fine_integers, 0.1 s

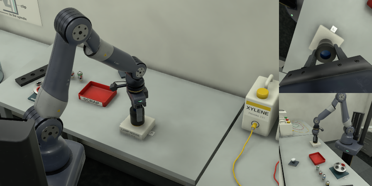R 322 -283 933, 1 0 -100, 90 44 0, 57. Base. Camera -1058 -537 2150, 77 13 -62, 15 -99 -3
32203,-28298,93331,16655,26569,19,5737,0,0,0

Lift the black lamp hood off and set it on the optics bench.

32188,-28249,93329,16640,26602,26,4718,-8,-2,2
